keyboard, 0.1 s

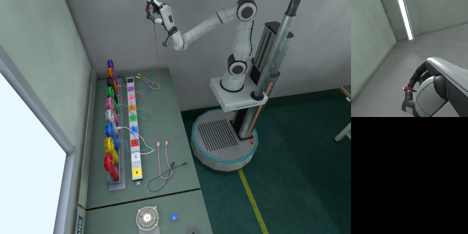R -181 552 1312, -86 -13 49, 18 -98 6, 0, tips 26 53 153, 27 80 156, 9 64 89, -14 61 79, -31 59 72. Base. Camera 1137, -1 77 64, 100 1 0

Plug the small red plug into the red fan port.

-
